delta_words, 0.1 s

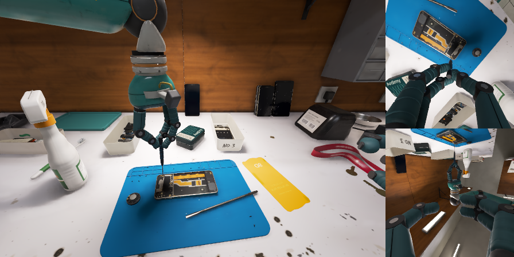R 220 115 142, -87 0 49, -49 1 -87, 33, tips 0 -26 130, 12 25 131, -12 24 131. L -76 182 275, 0 100 1, -81 0 -58, 0, tips 0 9 145, 12 -7 147, -12 2 144. Base. Head -1 29. Camera 1047, 0 48 88, 100 0 0

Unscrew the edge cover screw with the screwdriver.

R right 0 open 1t500500500i500500500m500500500 L right 0t500489495i500517492m500504498 B500500500 E500499
